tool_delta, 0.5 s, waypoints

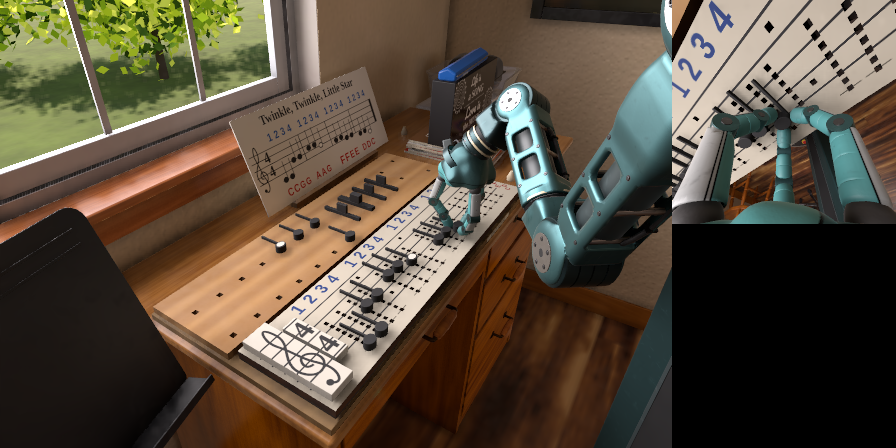R 219 486 762, -2 100 0, 94 2 -33, 19, tips 0 -18 152, 15 9 151, -15 9 151. Base. Camera 528, -2 53 85, 100 3 0

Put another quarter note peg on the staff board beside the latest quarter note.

R494485468500500500514t500493500i506503501m493504501 B500500500
